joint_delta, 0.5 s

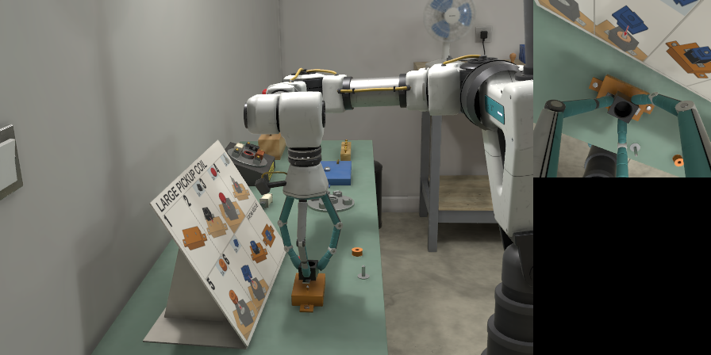R joints 92 21 -84 105 -92 95 4, 428 47 59, 0 0 -100, -18 -98 0, 32, tips 0 -21 199, 20 11 199, -20 12 199. Torso joints 274. Camera 427 1146 583, 6 -95 -30, -100 -5 -5

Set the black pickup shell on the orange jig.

R500497496500496501447485t500512497i482490494m518490494
